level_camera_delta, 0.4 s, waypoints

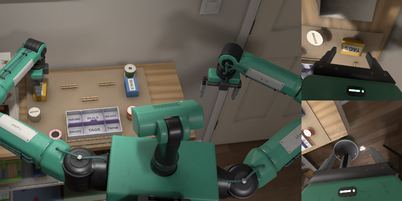R 379 1266 1065, 0 100 0, 100 0 -3, 110. L -328 1484 1245, 0 100 -1, -10 1 99, 97. Base. Camera 1570, 8 78 62, 100 -10 0

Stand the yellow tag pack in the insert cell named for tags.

R500500500500500500500 L500530502500500500501 B500500500
